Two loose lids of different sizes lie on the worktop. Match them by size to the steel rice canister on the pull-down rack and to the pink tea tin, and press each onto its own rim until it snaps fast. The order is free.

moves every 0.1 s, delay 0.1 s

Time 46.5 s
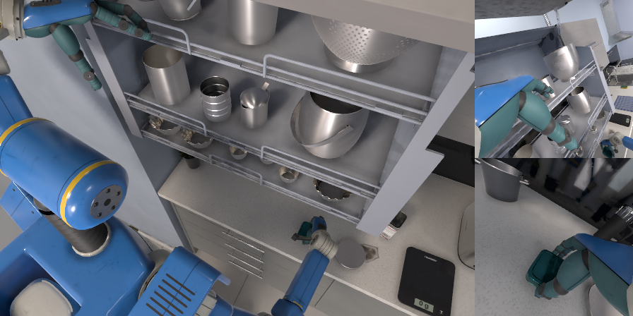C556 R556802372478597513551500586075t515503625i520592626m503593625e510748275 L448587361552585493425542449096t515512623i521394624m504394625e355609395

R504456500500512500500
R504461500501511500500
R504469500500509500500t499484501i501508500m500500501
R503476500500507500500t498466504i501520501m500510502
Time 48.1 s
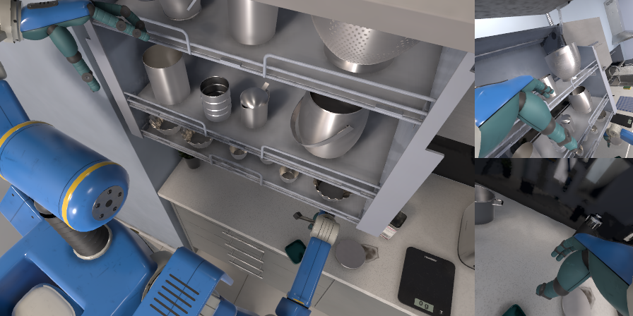C556 R561779374481597516565500576067t515506624i521587625m504587625e522746271 L448587358553585495428542446096t515512623i521394624m504394625e359609382

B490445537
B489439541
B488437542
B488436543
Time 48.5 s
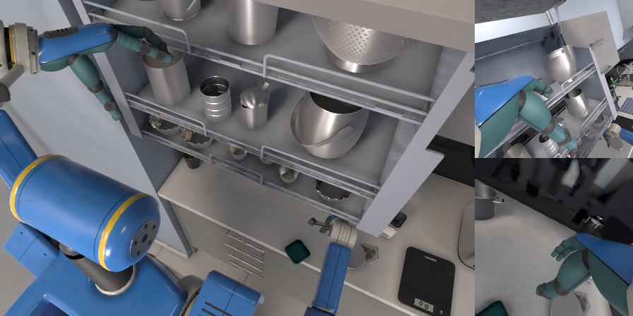C556 R572780370479597514555500583067t515506624i521587625m504587625e543746266 L463587340553585502434542438096t515512623i521394624m504394625e369609356

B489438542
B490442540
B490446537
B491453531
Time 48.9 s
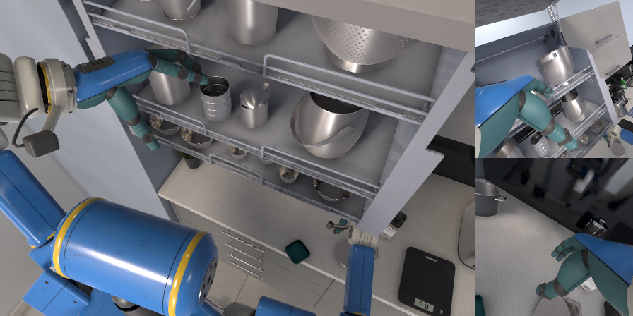C556 R581780371477597512544500590067t515506624i521587625m504587625e565746264 L478587328552585509442542430096t515512623i521394624m504394625e380609332

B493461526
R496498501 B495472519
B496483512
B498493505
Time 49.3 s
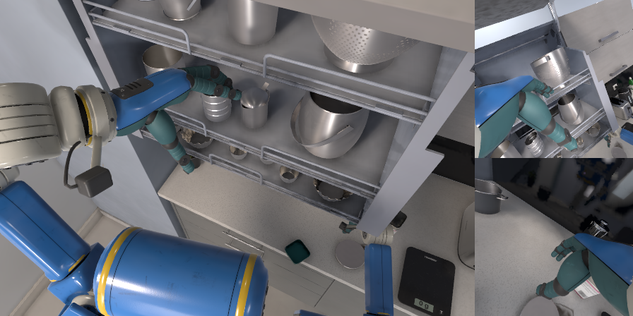C556 R588780372476596510538500593067t515506624i521587625m504587625e577747264 L489587320551585512447542426096t515512623i521394624m504394625e386610320

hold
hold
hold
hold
